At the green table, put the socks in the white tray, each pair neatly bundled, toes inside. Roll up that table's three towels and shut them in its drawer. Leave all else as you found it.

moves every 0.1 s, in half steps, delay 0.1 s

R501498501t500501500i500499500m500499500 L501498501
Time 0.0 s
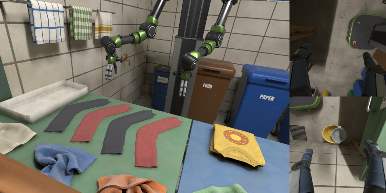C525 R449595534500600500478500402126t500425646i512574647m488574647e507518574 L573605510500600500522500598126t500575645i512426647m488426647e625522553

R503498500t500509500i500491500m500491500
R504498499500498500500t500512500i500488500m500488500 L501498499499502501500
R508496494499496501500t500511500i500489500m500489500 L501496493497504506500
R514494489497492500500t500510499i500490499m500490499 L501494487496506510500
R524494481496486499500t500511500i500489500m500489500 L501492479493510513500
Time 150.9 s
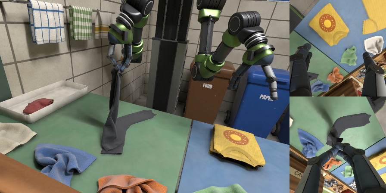C525 R478543404500600500585500552000t500492646i512503647m488504648e486543478 L595547380507599484538483409126t500575645i512426647m488426647e583558465

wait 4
R499496503
R499494498497500499500
R499488494496502500500
R498480488494502501500
R496472479492504502500
R497466472492506502500
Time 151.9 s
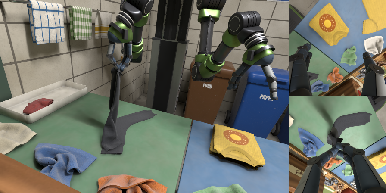C525 R478540402499600498586502551000t500492646i512503647m488504648e487542476 L595547380507599484538483409126t500575645i512426647m488426647e583558465

R497462468489506501500
R497460463488508502500
R499462462488508504500
R498464461488510504500
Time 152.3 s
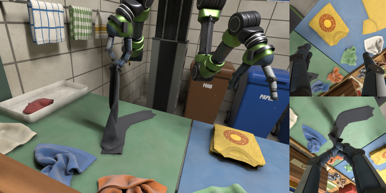C525 R478535396498600492588505548000t500492646i512503647m488504648e487538472 L595547380507599484538483409126t500575645i512426647m488426647e583558465

R499466460490510503500
R499466458490510503500
R499468455491512505500
R499468451490514507500
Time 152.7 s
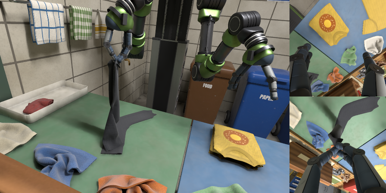C525 R478529389496599487590510543000t500492646i512503647m488504648e489533467 L595547380507599484538483409126t500575645i512426647m488426647e583558465

R499470446490516507500
R500470444490518507500
R502474447492518506500
R505478457494516505500
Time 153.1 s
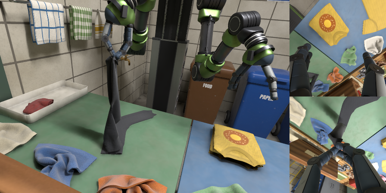C525 R478525379490598483593515534000t500492646i512503647m488504648e491526461 L595547380507599484538483409126t500575645i512426647m488426647e583558465

R510490475
R515502494
R521518519498502501500
R525530535
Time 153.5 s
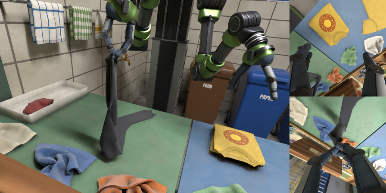C525 R480524375487598482594517528000t500492646i512503647m488504648e493524460 L595547380507599484538483409126t500575645i512426647m488426647e583558465

R525534544498500501500
R523534544500498500500
R521534545500494500500
R518534544500492500500
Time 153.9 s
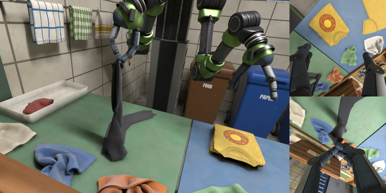C525 R484529381487597481594518528000t500492646i512503647m488504648e494530465 L595547380507599484538483409126t500575645i512426647m488426647e583558465

R517534545500492500500
R516532544500492500500
R517532545502492499500
R516534544502492499500
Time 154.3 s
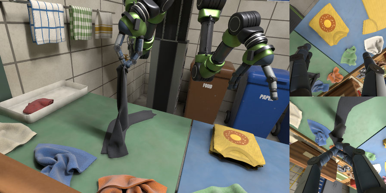C525 R487535388488597481593518533000t500492646i512503647m488504648e495537472 L595547380507599484538483409126t500575645i512426647m488426647e583558465

R516534544502492499500
R516534544500492500500
R516532544500492500500
R515532542500492500500
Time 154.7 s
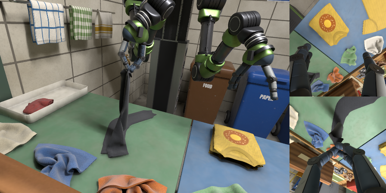C525 R490540394489597481591518537000t500492646i512503647m488504648e495543479 L595547380507599484538483409126t500575645i512426647m488426647e583558465

R512528537500494500500
R509522531500494500500
R507514521
R505510513
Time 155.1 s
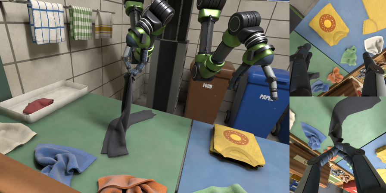C525 R492545400490597480590518540000t500492646i512503647m488504648e495547484 L595547380507599484538483409126t500575645i512426647m488426647e583558465

R502504508
hold
hold
hold
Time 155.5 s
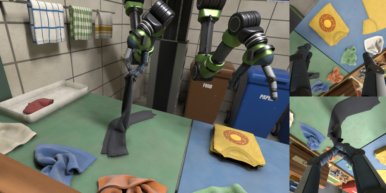C525 R492546401490597480590518541000t500492646i512503647m488504648e495547485 L595547380507599484538483409126t500575645i512426647m488426647e583558465

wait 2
R498500505500498500500
R499502507500496500500
R500506513502494499500
R499512521504496498500
R499520530505498497500
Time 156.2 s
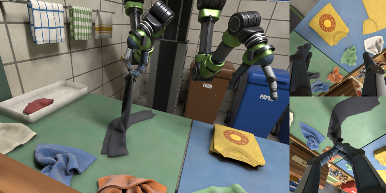C525 R492547402490598480589517543000t500492646i512503647m488504648e494548487 L595547380507599484538483409126t500575645i512426647m488426647e583558465

R500526536507498496500
R501530540507498496500
R502536544509498495500
R503538546509498495500
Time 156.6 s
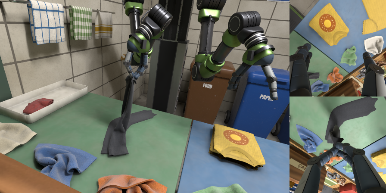C525 R493551407492598484588514544000t500492646i512503647m488504648e493551491 L595547380507599484538483409126t500575645i512426647m488426647e583558465

R504540547509498495500
R505540545509498495500
R506542542509496495500
R509542540509496495500
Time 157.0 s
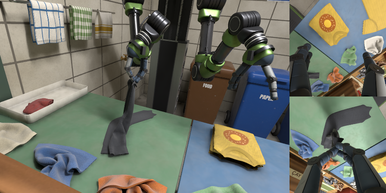C525 R494558414495599489588510546000t500492646i512503647m488504648e491554497 L595547380507599484538483409126t500575645i512426647m488426647e583558465

R511542539508496498500
R511544539508496498500
R512544537507494496500
R512546537509494495500
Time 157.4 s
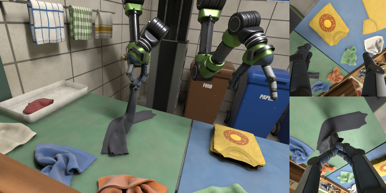C525 R496565420496600493587506549000t500492646i512503647m488504648e490556503 L595547380507599484538483409126t500575645i512426647m488426647e583558465

R513546534507494496500
R513548534507494496500
R512550532505494497500
R512550532505494497500
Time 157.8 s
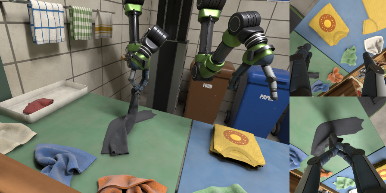C525 R498573425499600497586502552000t500492646i512503647m488504648e489558509 L595547380507599484538483409126t500575645i512426647m488426647e583558465

R512550532
R514550531
R513550529
R515550528
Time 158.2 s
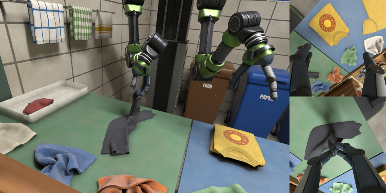C525 R500581430500600499584501554000t500492646i512503647m488504648e487560515 L595547380507599484538483409126t500575645i512426647m488426647e583558465

R516550526
R516550523
R517546520
R514540518
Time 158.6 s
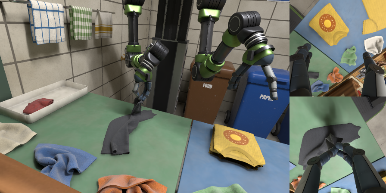C525 R503589434500600499584501554000t500492646i512503647m488504648e486561520 L595547380507599484538483409126t500575645i512426647m488426647e583558465

R512530514
R507522510
R504514507
R502506504
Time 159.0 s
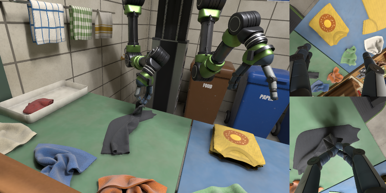C525 R505594436500600499584501554000t500492646i512503647m488504648e486561522 L595547380507599484538483409126t500575645i512426647m488426647e583558465

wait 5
R501498502
hold
hold
hold
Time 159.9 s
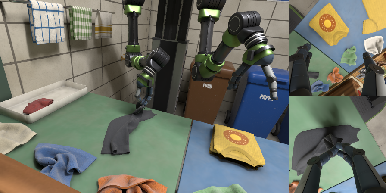C525 R505595436500600499584501554000t500492646i512503647m488504648e486561522 L595547380507599484538483409126t500575645i512426647m488426647e583558465

R498498501
R497494499
R495488494
R494480489
R491470482500498500500
R488460477
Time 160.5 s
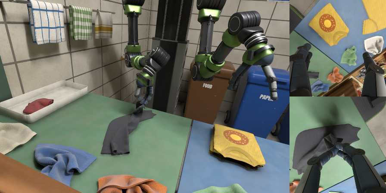C525 R505593434500600499584501554000t500492646i512503647m488504648e486561520 L595547380507599484538483409126t500575645i512426647m488426647e583558465

R484452470
R484446465500496500500
R482446464
R481444463500494500500
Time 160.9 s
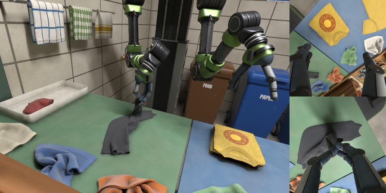C525 R502585429500600500584500555000t500492646i512503647m488504648e488560514 L595547380507599484538483409126t500575645i512426647m488426647e583558465

R481444463500494500500
R480444461500492500500
R480446461500492500500
R480448461500492500500
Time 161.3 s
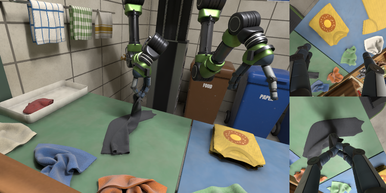C525 R499577423500600500581500558000t500492646i512503647m488504648e489557506 L595547380507599484538483409126t500575645i512426647m488426647e583558465

R478448462500492500500
R479448459498492501500
R475446456498490501500
R476444454498490501500
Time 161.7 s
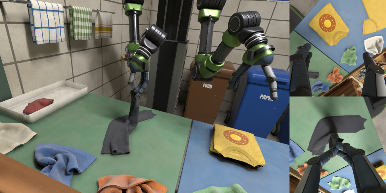C525 R496568416500600500579500562000t500492646i512503647m488504648e490555498 L595547380507599484538483409126t500575645i512426647m488426647e583558465

R474442450497488504500
R472440447496488505500
R472438445496486505500
R469438444494486505500
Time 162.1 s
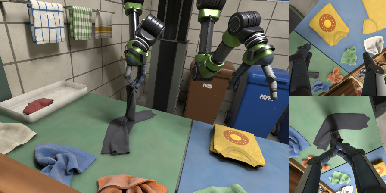C525 R492559407498600499575502567000t500492646i512503647m488504648e490550489 L595547380507599484538483409126t500575645i512426647m488426647e583558465

R470440446494484505500
R470446450494482505500
R471452457494482505500
R473458465496480505500
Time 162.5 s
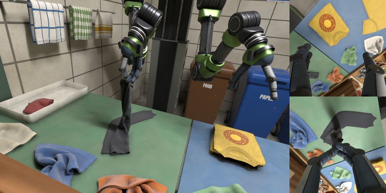C525 R487550398495600496568506573000t500492646i512503647m488504648e489546482 L595547380507599484538483409126t500575645i512426647m488426647e583558465

R475470477495478503500
R475480490496476502500
R467500510498474501500
R460516527498472501500
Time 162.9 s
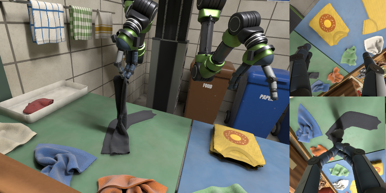C525 R483546394495600493558509581000t500492646i512503647m488504648e487545480 L595547380507599484538483409126t500575645i512426647m488426647e583558465

R461530538500478500500
R473538543
R485546546503496496500
R495552547
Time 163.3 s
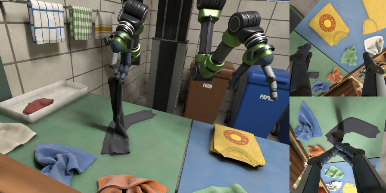C525 R478550399495600492549509587000t500492646i512503647m488504648e484550488 L595547380507599484538483409126t500575645i512426647m488426647e583558465

R499554550505500497500
R499554550505500497500
R499552550505502497500
R501552549505504497500
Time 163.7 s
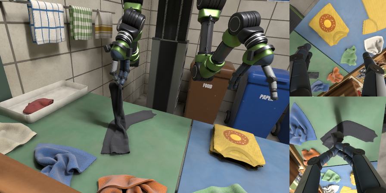C525 R478559407497600495549506587000t500492646i512503647m488504648e483554497 L595547380507599484538483409126t500575645i512426647m488426647e583558465

R502550546505508497500
R502544544505508497500
R501536538505508497500
R502528530505508497500
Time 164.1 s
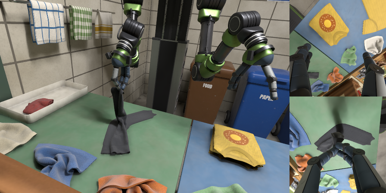C525 R478567414498600498553503585000t500492646i512503647m488504648e482557504 L595547380507599484538483409126t500575645i512426647m488426647e583558465

R502520521
hold
R500506509
hold
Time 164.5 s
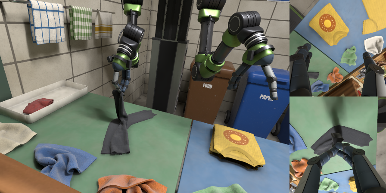C525 R478571417499600500555501583000t500492646i512503647m488504648e482558507 L595547380507599484538483409126t500575645i512426647m488426647e583558465

hold
hold
hold
hold
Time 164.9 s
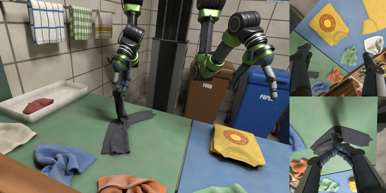C525 R478571417499600500555500583000t500492646i512503647m488504648e482558507 L595547380507599484538483409126t500575645i512426647m488426647e583558465

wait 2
R500496500
R499492498500502500500
R500484491498504501500
R499476485498508501500
R500466478496512502500
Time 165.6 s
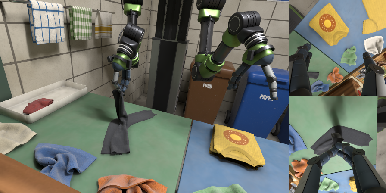C525 R478569416499600500556501583000t500492646i512503647m488504648e483557505 L595547380507599484538483409126t500575645i512426647m488426647e583558465

R501456470496516502500
R500448466496518502500
R500444464495520503500
R500444464496520505500
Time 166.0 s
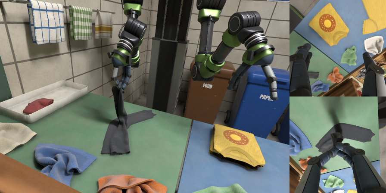C525 R479563411498600498563503578000t500492646i512503647m488504648e484554497 L595547380507599484538483409126t500575645i512426647m488426647e583558465

R497444463496522505500
R497442463496522505500
R497442463496524505500
R497440463494524505500
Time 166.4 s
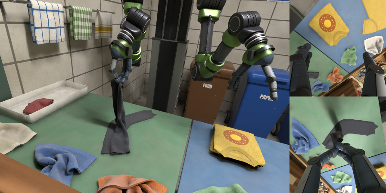C525 R478554405495600496572506569000t500492646i512503647m488504648e486550487 L595547380507599484538483409126t500575645i512426647m488426647e583558465

R497440463494524505500
R496434462491526505500
R493430461488528504500
R492428459486530503500
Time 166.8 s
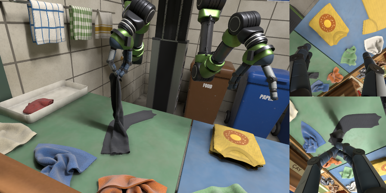C525 R478544398492599493581511558000t500492646i512503647m488504648e488543478 L595547380507599484538483409126t500575645i512426647m488426647e583558465

R492428459486530503500
R493436465486530503500
R494448471485528501500
R494466485487526500500
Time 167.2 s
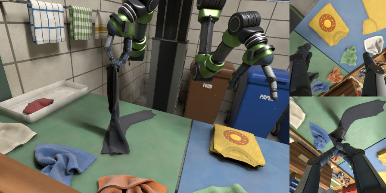C525 R477533391489599487589516543000t500492646i512503647m488504648e489536470 L595547380507599484538483409126t500575645i512426647m488426647e583558465

R494486501491522500500
R492506520493520499500
R489522535495518498500
R484536551497518499500
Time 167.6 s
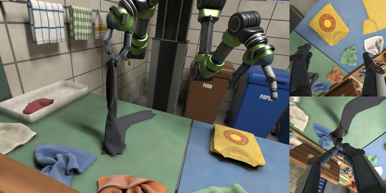C525 R476531391487598483594518530000t500492646i512503647m488504648e490537471 L595547380507599484538483409126t500575645i512426647m488426647e583558465

R483546563497516499500
R481548568497514499500
R479550569497514499500
R479548565500512500500
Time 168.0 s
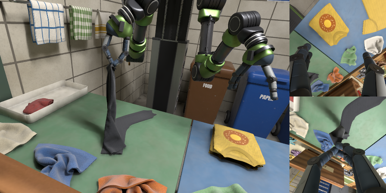C525 R473538400486597482596518522000t500492646i512503647m488504648e488544480 L595547380507599484538483409126t500575645i512426647m488426647e583558465

R481546559500512500500
R482544557500510500500
R483542554500510500500
R485542553
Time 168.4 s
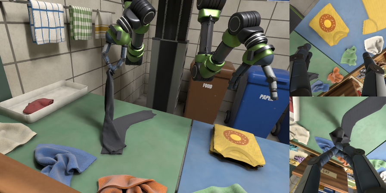C525 R470546409485597483597518515000t500493646i512503647m488504648e486550489 L595547380507599484538483409126t500575645i512426647m488426647e583558465

R485540550500506500500
R486536543500506500500
R487530536
R491520527
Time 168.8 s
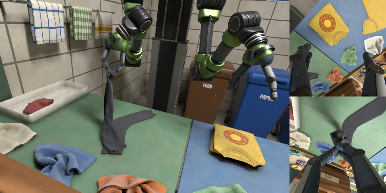C525 R468552417484597484598518512000t500493646i512503647m488504648e485554497 L595547380507599484538483409126t500575645i512426647m488426647e583558465

R496512518
R497506511
R498502505
hold
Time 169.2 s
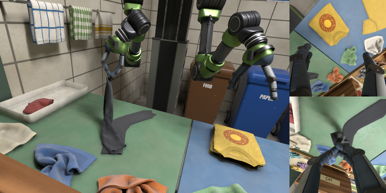C525 R467555419484597484598518511000t500493646i512503647m488504648e485555499 L595547380507599484538483409126t500575645i512426647m488426647e583558465

hold
R499500503500498500500 L495500503
R500500504500496500500 L489502501500502500500
R498504505 L475506495500506500500
R497506508502498499500 L461512491500510500500
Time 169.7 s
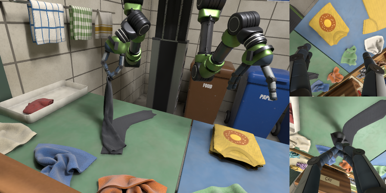C525 R467555420484597484598518513000t500493646i512503647m488504648e484556500 L594548380507599484537483409126t500575645i512426647m488426647e583558465

R497510511 L443518485500514500500
R496514513 L430522482500516500500
R496516513 L422524480501518502500
R496516513502502499500 L419526479503520501500
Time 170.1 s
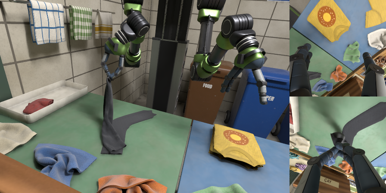C525 R467557421485598485598517513000t500493646i512503647m488504648e484556502 L584551377505599484529483406126t500575645i512426647m488426647e580558466

R497514513 L419526479501520502500
R497516513 L417526478501520502500
R497516513501502497500 L417526478501520502500
R496516513 L417526478501520502500
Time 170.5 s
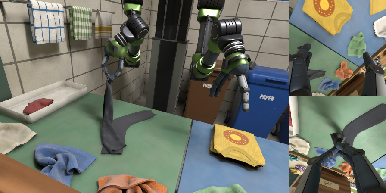C525 R466560423485598486598517512000t500493646i512503647m488504648e484557504 L570556373503599485519485403126t500575645i512426647m488426647e577558465

R496516513503502496500 L417528480500520500500
R496516513 L419528479500520500500
R496516513 L419526479500520500500
R497516513 L421526478503520501500
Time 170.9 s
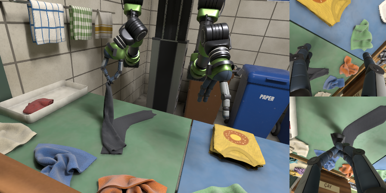C525 R466563425486598487598515512000t500493646i512503647m488504648e483558506 L557561369502599485508485401126t500575645i512426647m488426647e574557463

R497514513502502499500 L427522481501518502500
R498512510 L438520485501514502500
R497508508 L454514490500510500500
R499504507 L471508492500506500500
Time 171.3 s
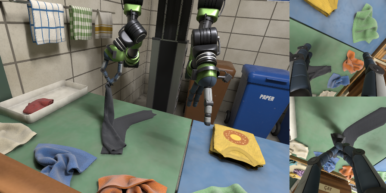C525 R465565426487598488598515511000t500493646i512503647m488504648e483558508 L547564366500599486499486401126t500575645i512426647m488426647e571556461

hold
hold
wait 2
R500500504500498500500
R504502507502496499500
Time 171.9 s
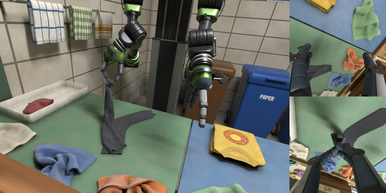C525 R465565426487598488598515511000t500493646i512503647m488504648e483559508 L545565365500599486498486401126t500575645i512426647m488426647e571556461

R506506512504494498500
R515510519503494496500
R520516526504492495500
R529518530506490495500
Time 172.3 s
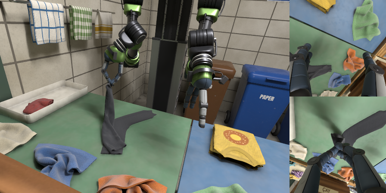C525 R467567428488599489598513514000t500493646i512503647m488504648e483559511 L545565365500599486498486401126t500575645i512426647m488426647e571556461

R536520531506488495500
R542522528508486494500
R546522524508482494500
R549524522508480494500
